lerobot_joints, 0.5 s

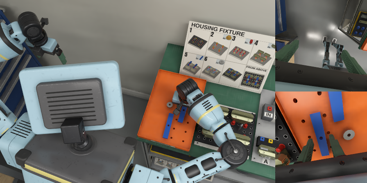R joints 115 54 -85 107 88 -92 52, 496 -276 58, 0 0 -100, -2 100 0, 41. L joints 8 134 51 99 135 -101 41, 414 293 361, 0 0 -100, 0 -100 0, 110. Torso joints 385. Base. Camera -37 -342 1294, 40 22 -89, 35 -93 -8
{"right_j1.pos": 115.2, "right_j2.pos": 54.0, "right_j3.pos": -85.5, "right_j4.pos": 107.2, "right_j5.pos": 88.5, "right_j6.pos": -92.3, "right_j7.pos": 52.2, "right_grip.pos": 37, "left_j1.pos": 7.5, "left_j2.pos": 134.5, "left_j3.pos": 51.0, "left_j4.pos": 98.9, "left_j5.pos": 134.7, "left_j6.pos": -100.7, "left_j7.pos": 41.4, "left_grip.pos": 100, "t1.pos": 384.6, "forward.pos": 0.0, "left.pos": 0.0, "turn_left.pos": 0.0}

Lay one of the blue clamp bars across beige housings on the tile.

{"right_j1.pos": 113.2, "right_j2.pos": 54.0, "right_j3.pos": -86.1, "right_j4.pos": 107.2, "right_j5.pos": 86.7, "right_j6.pos": -90.5, "right_j7.pos": 52.7, "right_grip.pos": 31, "left_j1.pos": 7.5, "left_j2.pos": 134.5, "left_j3.pos": 51.0, "left_j4.pos": 98.9, "left_j5.pos": 134.7, "left_j6.pos": -100.7, "left_j7.pos": 41.4, "left_grip.pos": 100, "t1.pos": 384.6, "forward.pos": 0.1, "left.pos": 0.2, "turn_left.pos": 0.0}
